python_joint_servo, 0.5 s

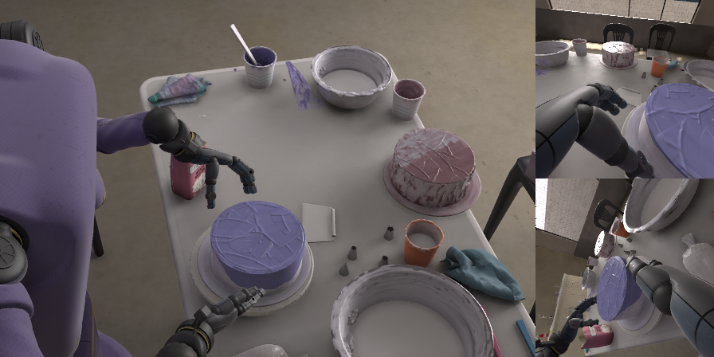R joints 67 70 -93 124 -137 -5 -44, 444 -142 184, -5 100 6, 83 7 -56, 26, tips 51 88 64, 26 129 86, 7 129 86. L joints 21 17 -29 130 7 -84 84, 493 102 137, 22 -63 -75, -86 -48 15, 83, tips 19 9 105, 26 -90 107, 7 -90 107. Torso joints 232. Camera 375 -972 1326, 12 68 -73, 99 -14 4
right.servo_j([1.170, 1.222, -1.616, 2.160, -2.390, -0.080, -0.772])
right.gripper.move(0.026)
right.move_thumb(0.051, 0.088, 0.064)
right.move_index(0.026, 0.129, 0.086)
right.move_middle(0.007, 0.129, 0.086)
left.servo_j([0.370, 0.305, -0.501, 2.264, 0.116, -1.467, 1.461])
left.gripper.move(0.083)
left.move_thumb(0.019, 0.009, 0.105)
left.move_index(0.026, -0.090, 0.107)
left.move_middle(0.007, -0.090, 0.107)
torso.move(0.232)

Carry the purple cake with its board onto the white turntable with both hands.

right.servo_j([1.744, 1.333, -2.075, 2.260, -2.528, -0.121, -0.474])
right.gripper.move(0.027)
right.move_index(0.026, 0.131, 0.083)
right.move_middle(0.007, 0.131, 0.083)
left.servo_j([0.496, 0.283, -0.451, 2.362, 0.201, -1.687, 1.455])
left.move_thumb(0.017, 0.011, 0.104)
left.move_index(0.026, -0.091, 0.107)
left.move_middle(0.007, -0.092, 0.107)
